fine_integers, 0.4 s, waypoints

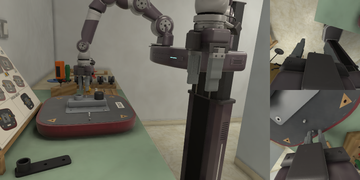R 457 -289 904, 0 1 -100, 85 -53 0, 23. L 297 407 1069, 0 -1 -100, -14 -99 1, 68. Base. Camera 641 777 1156, -40 -89 -23, -91 40 4
45660,-28918,90404,-27407,-15210,-71,2291,29726,40663,106892,31282,-2226,-11,6779,0,0,0

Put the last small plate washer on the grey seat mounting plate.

36999,-40286,88892,-30314,-8182,99,2591,29755,40655,106890,31302,-2230,-17,6779,1,0,-1
